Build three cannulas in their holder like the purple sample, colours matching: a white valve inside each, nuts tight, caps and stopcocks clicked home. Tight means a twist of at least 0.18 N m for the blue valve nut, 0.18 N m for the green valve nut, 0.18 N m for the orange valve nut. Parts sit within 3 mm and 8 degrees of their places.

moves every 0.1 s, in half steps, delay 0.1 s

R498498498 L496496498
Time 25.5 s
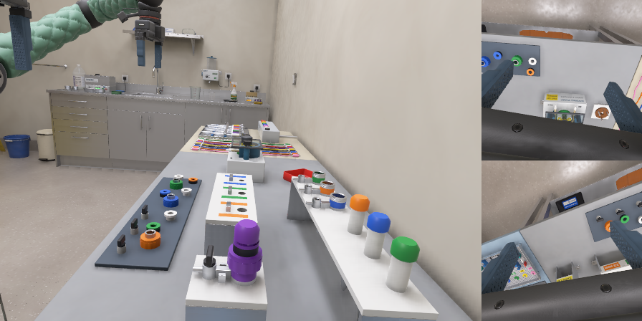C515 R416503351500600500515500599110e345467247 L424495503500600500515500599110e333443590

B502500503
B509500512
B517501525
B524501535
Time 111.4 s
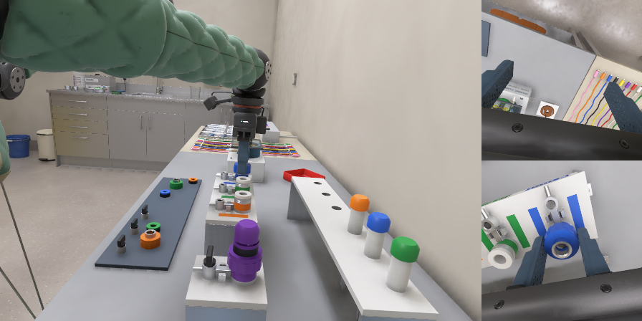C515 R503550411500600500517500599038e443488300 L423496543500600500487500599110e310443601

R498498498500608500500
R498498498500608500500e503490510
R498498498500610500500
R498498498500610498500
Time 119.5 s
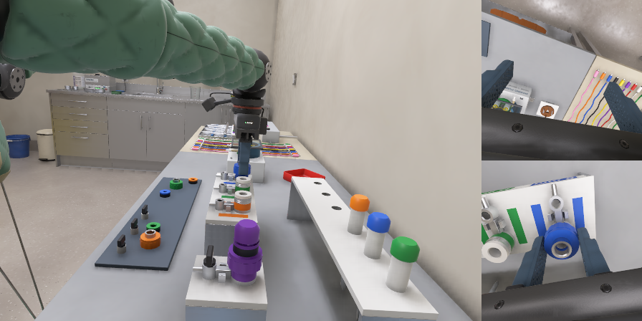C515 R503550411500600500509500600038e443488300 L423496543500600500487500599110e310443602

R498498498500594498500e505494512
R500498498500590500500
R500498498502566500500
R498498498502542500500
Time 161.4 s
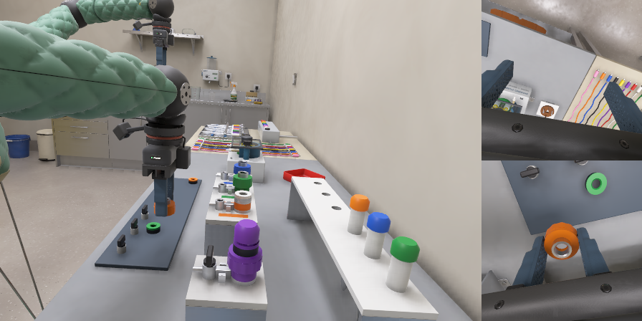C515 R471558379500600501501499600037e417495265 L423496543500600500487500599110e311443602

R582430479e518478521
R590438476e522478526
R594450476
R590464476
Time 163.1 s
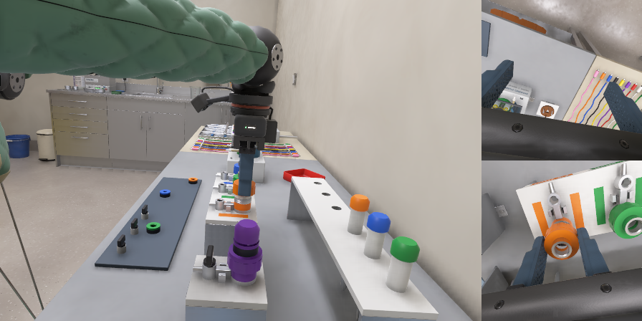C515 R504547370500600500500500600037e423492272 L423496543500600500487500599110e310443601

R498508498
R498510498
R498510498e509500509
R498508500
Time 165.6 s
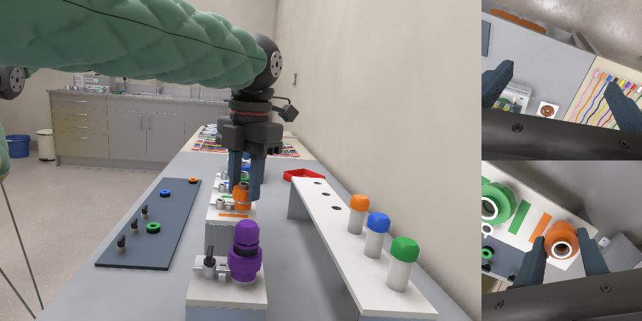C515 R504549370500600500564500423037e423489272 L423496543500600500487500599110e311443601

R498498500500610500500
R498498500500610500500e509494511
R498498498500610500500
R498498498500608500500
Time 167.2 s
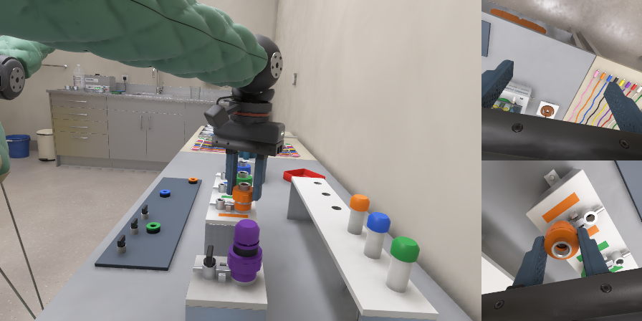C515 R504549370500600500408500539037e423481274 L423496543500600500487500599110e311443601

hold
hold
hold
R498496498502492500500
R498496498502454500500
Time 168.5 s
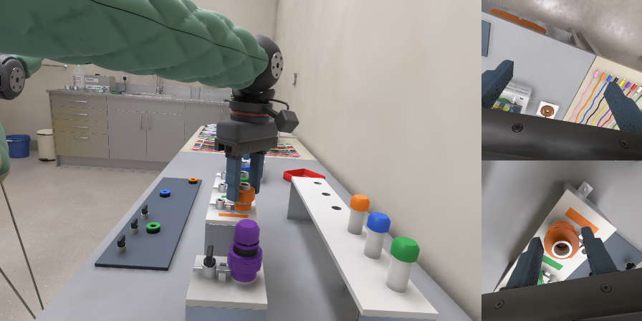C515 R504550371499600500452499412047e423486273 L423496543500600500487500599110e310443601

R498496498500384500500e506512503
R498498498500384500500
R498498500500386500500
R498498500502386500500e509512507
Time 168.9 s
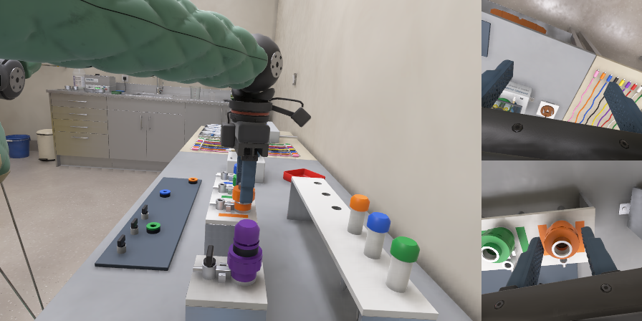C515 R504549370500600499533499405047e424488273 L423496543500600500487500599110e310443602

R500496498502384500500
R498498498500384500500
R498498498500384500500e509508507
R498498498500384500500
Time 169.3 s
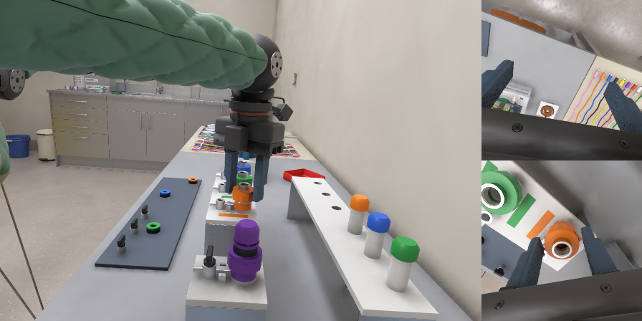C515 R504549371500600500587500451047e423490272 L423496543500600500487500599110e310443601

R498496498500382500500
R498498500500384500500e509512507
R498498500500384500500
R498498500500384500500e506508505
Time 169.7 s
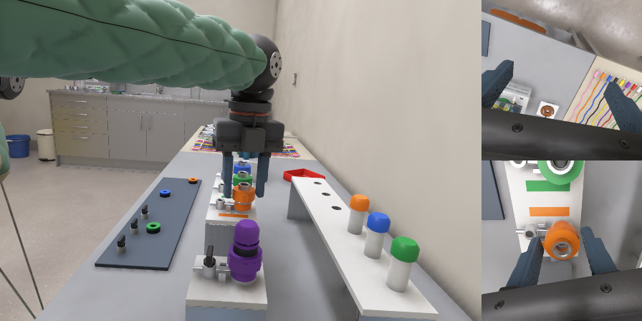C515 R504549371500600500595500532047e424491272 L423496543500600500487500599110e310443602

R498498498500382500500
R498496498500384500500
R498498498500384502500e509510507
R498498500500384500500
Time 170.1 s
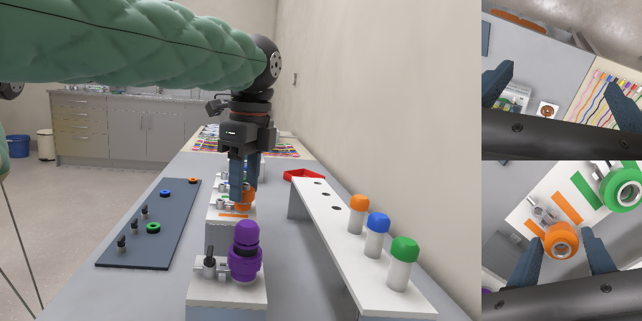C515 R504549371500600500529500596047e424493272 L423496543500600500487500599110e310443601

R498496500500384500500e509504509
R498498498500384500500
R498498498500390500500
R498498498500432500500
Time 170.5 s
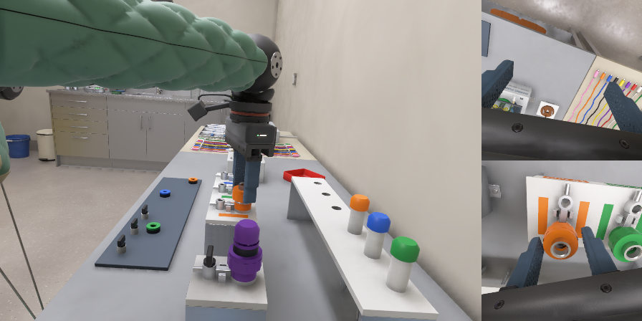C515 R504549371500600500449500586047e424495272 L423496543500600500487500599110e310443601

R498498498500472500500
hold
hold
hold
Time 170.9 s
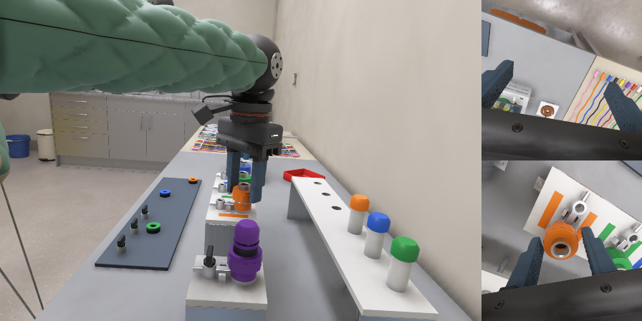C515 R504549371500600500432500573047e424495272 L423496543500600500487500599110e310443601

hold
R498496498500500500460
R498496498500500500460
R498498498500500500460
R498498500500500500463
hold
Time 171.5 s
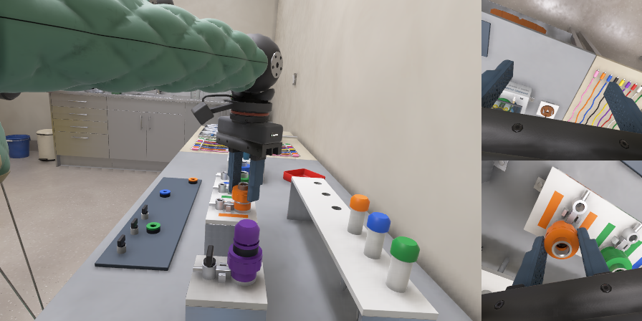C515 R504549371500600500432500573037e424495272 L423496543500600500487500599110e310443601

hold
R498498498500526500500e507498507
R498498498500570500500
R498498498500602500500e505494506
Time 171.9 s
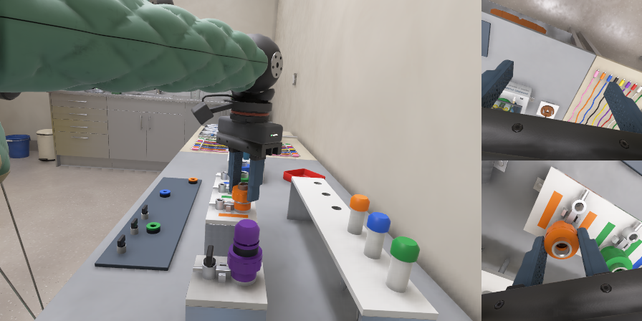C515 R504549371500600500442500581037e424494272 L423496543500600500487500599110e311443601

R498498498500616500500
R498498500500616500500
R498498500500614500500e509494511
R498498500500616500500
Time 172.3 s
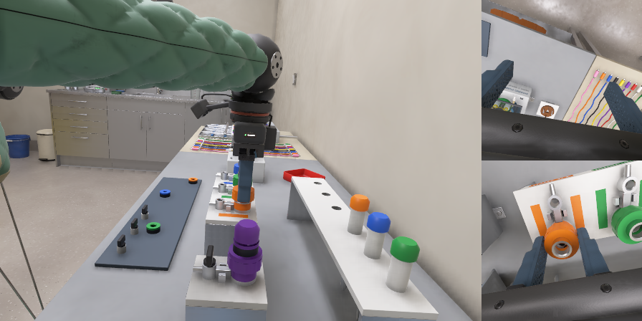C515 R504549371500600500520500598037e424493272 L423496543500600500487500599110e311443602

R498498498500616500500
R498500498500616498500e505496506
R498500498500614498500
R498500500500616500500
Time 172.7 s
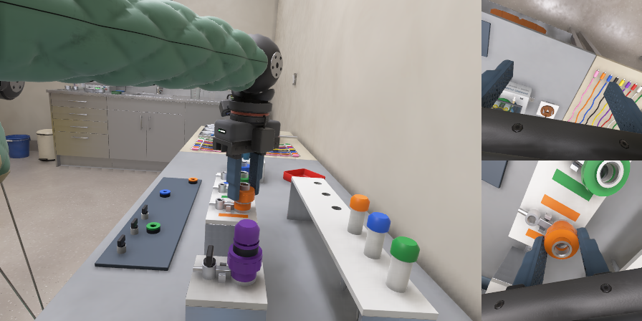C515 R504549371500600500586500551037e423491272 L423496543500600500487500599110e311443601

R498500500500616500500e509494511
R498500500500618500500
R498500500500618500500
R498500498500616500500e507492509
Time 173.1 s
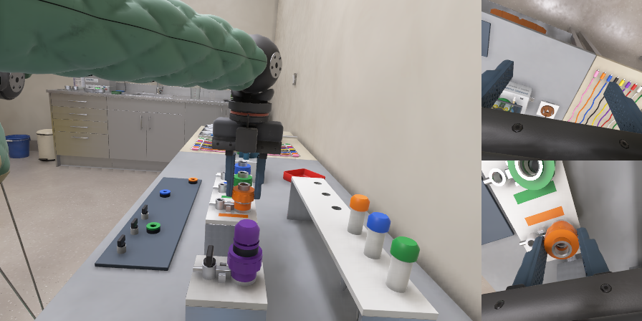C515 R504549371500600499598500481037e424490273 L423496543500600500487500599110e311443601

R498500498502614500500
R498500498500616500500
R498500500500616500500e509496511
R498500500500616500500
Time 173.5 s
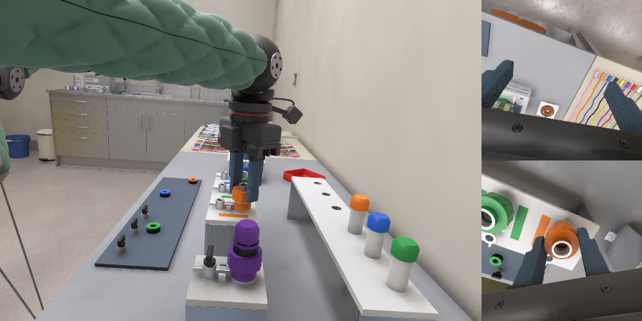C515 R504550371500600499543500410037e424488273 L423496543500600500487500599110e311443601

R498500500500618500500
R498500498500616500500e507492509
R498500498500618500500
R498500498500618500500
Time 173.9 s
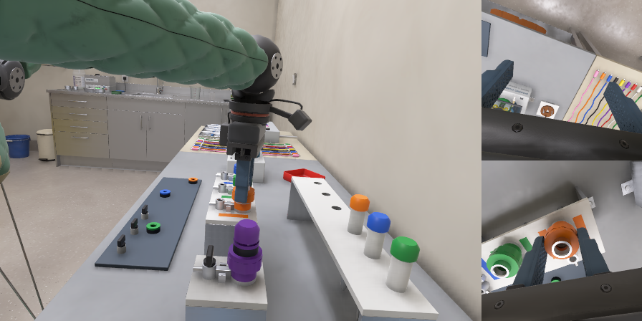C515 R504550371499600499472499404037e423486273 L423496543500600500487500599110e311443601

R498500498500616500500e507494509
R498500498500616500500
R498500498500618500500
R498500500500618500500e507492509
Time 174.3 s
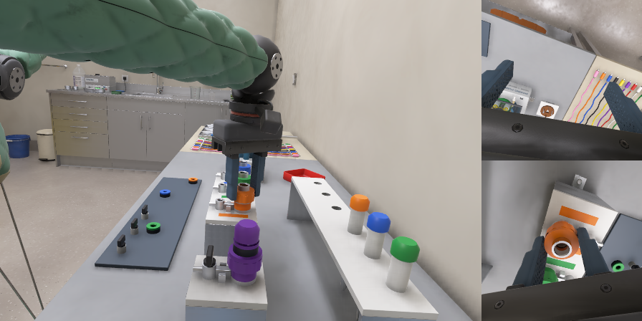C515 R504550371499600500406499467037e423484273 L423496543500600500487500599110e311443601

R498500500500616500500
R498500498500590500500
R498500498500548500500
hold
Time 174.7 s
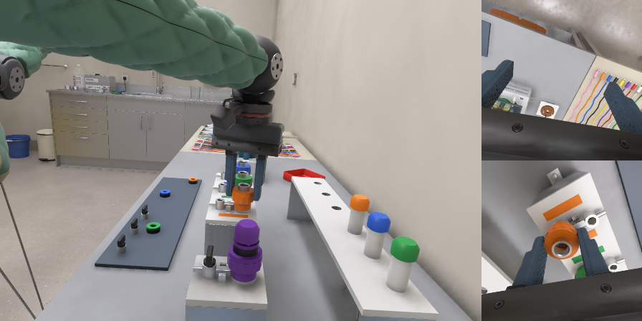C515 R504550371499600500407499536037e423482274 L423496543500600500487500599110e311443601

hold
hold
R498498498500500500500
hold
hold
hold
R498498498500500500500
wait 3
R498498498500500500510
hold
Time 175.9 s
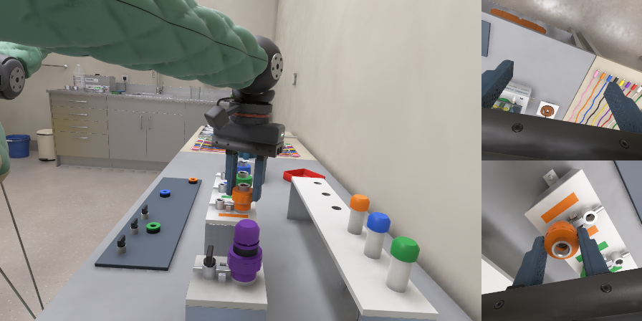C515 R504550371499600500408499539037e423482274 L423496543500600500487500599110e311443602

hold
hold
R498496498500490500500
R498498500500450498500
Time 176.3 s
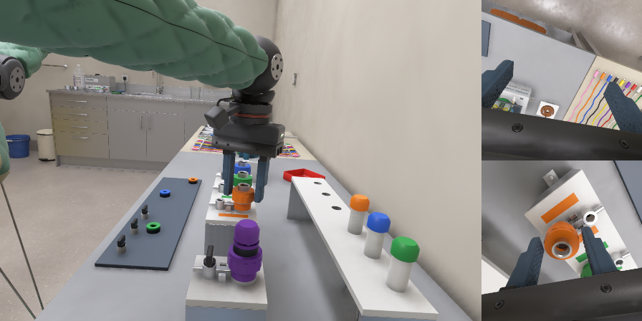C515 R504550371499600500408499538047e423483274 L423496543500600500487500599110e311443602

R498498500500412498500
R498500498500392500500e511510509
R500498498500386500500
R500498498500382500500
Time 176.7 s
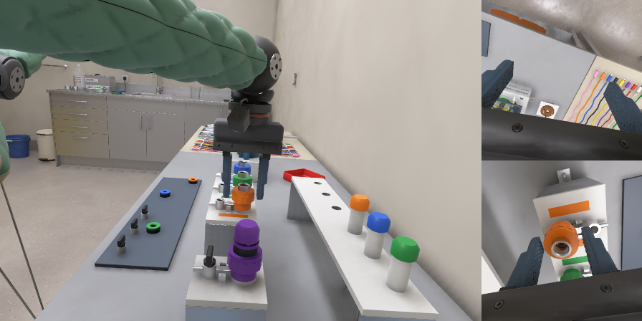C515 R504550371500600500403500477047e423484273 L423496543500600500487500599110e311443602

R498498498500384500500e508514505
R498498498500384500500
R498496498502382500500
R498498498500386500500e509512507
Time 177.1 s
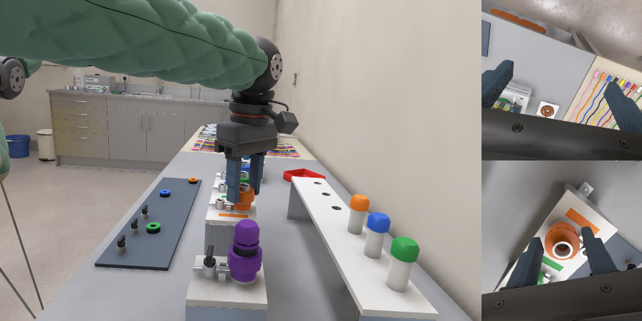C515 R504550371500600500453500412047e423487273 L423496543500600500487500599110e311443602

R498498498500384500500
R498496500500384500500e509508507
R498498498500384500500
R498496498500382500500
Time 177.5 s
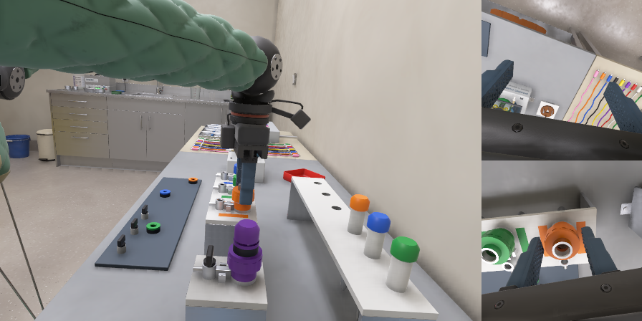C515 R504550371500600499533500406047e424489273 L423496543500600500487500599110e311443602

R498498498500384500500e506510505
R498498498502386500500
R498496498502384500500
R498498498500384500500e509510507
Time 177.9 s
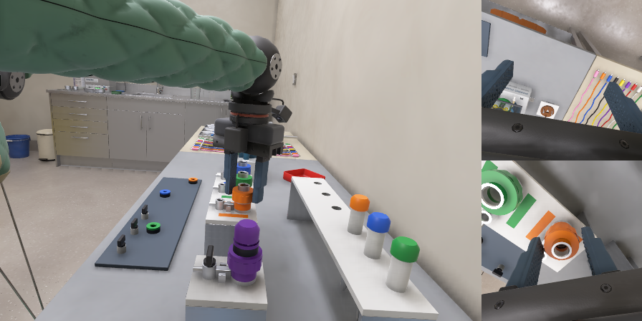C515 R504550371500600500592500461047e423491272 L423496543500600500487500599110e310443601

R498498500500384500500
R498498500500382500500
R498498498500384500500e506508505
R498496498500382500500
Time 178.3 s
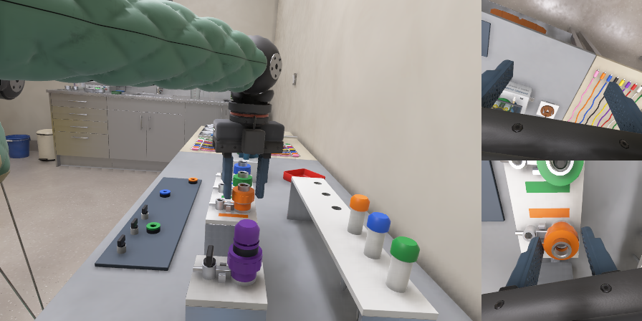C515 R504550371500600500590500543047e424492272 L423496543500600500487500599110e311443602

R498496498500386500500
R498498498500384500500e509512507
R498498500500384500500
R498496500500384500500e509504509
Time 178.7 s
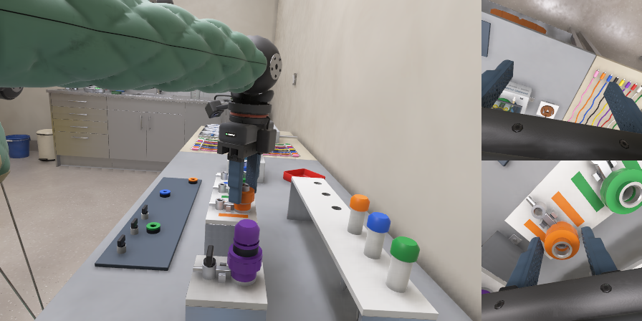C515 R504550371500600500529500596047e424494272 L423496543500600500487500599110e311443602

R498498498500382500500
R498498498500384500500
R498498498500392500500e511508511
R498498498500430500500
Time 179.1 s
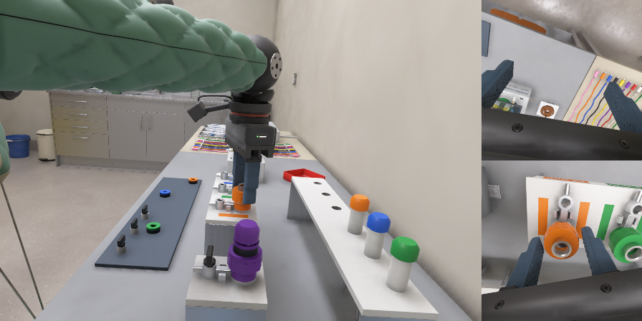C515 R503550371500600500448500586047e424495272 L423496543500600500487500599110e310443601

R498496498500474500500
R498498498
hold
R498496500500500500460
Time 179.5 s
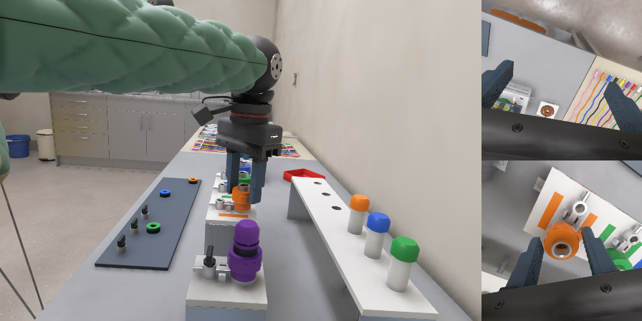C515 R504550371500600500432500573047e424495272 L423496543500600500487500599110e310443601

R498496500500500500460
R498498498500500500460
R498498498500500500460
R498498498500508500500
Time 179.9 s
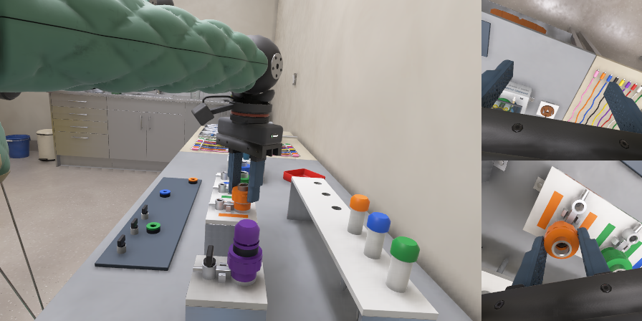C515 R504550371500600500432500573038e424495272 L423496543500600500487500599110e310443601

R498498498500546500500
R498498498500588500500
R498498498500614500500e507498507
R498498498500616500500
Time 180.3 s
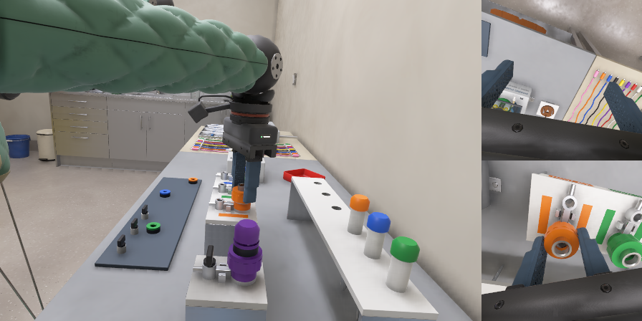C515 R504550371500600500478500598037e424494272 L423496543500600500487500599110e310443601

R498498498500616500500e507490509
R498498500500616500500
R498498500500616500500
R498498500500616500500e509494511
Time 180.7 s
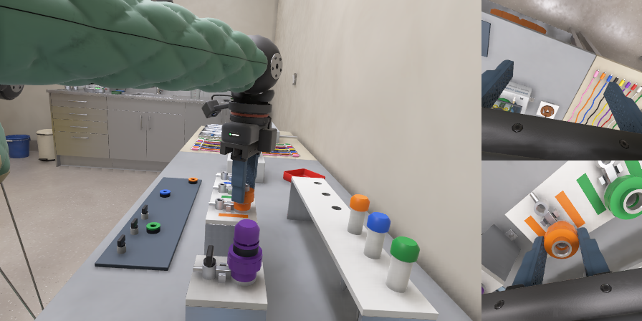C515 R504550371500600500558500582037e424493272 L423496543500600500487500599110e311443601

R498500500500614500500
R498500500500618500500
R498500500500616500500e507498507
R498500500500618500500
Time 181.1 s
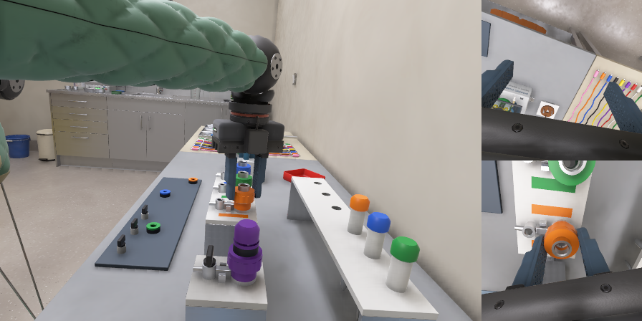C515 R504550371500600500599500513037e424491272 L423496543500600500487500599110e311443601

R498500500500616500500
R498500498500616500500e507492509
R498500498500616500500
R498500500500616498500
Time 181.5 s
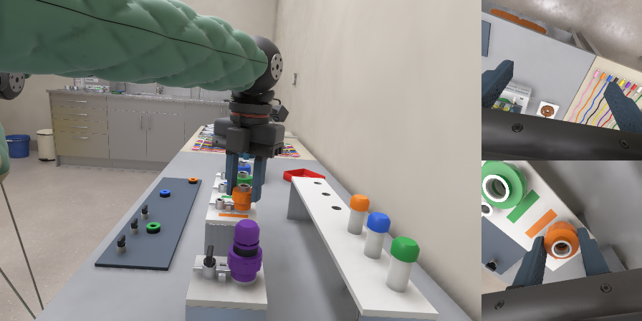C515 R504550371499600500582500443037e424490273 L423496543500600500487500599110e311443601

R498500500500618498500
R498500500500618500500e507492509
R498500498502614500500
R498500498500614500500
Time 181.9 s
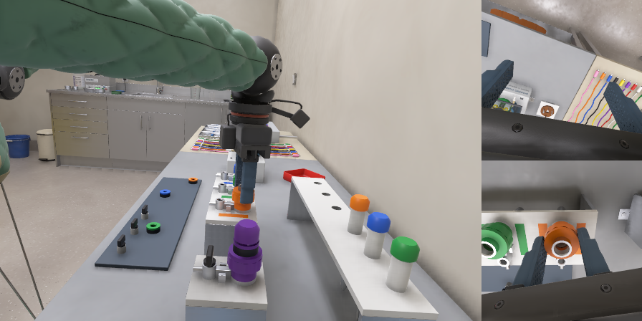C515 R503550371500600500503500400037e423487273 L423496543500600500487500599110e311443601

R500500498500618500500e507498507
R500500498500614500500
R498500498500618500500e507492509
R498500498500618500500
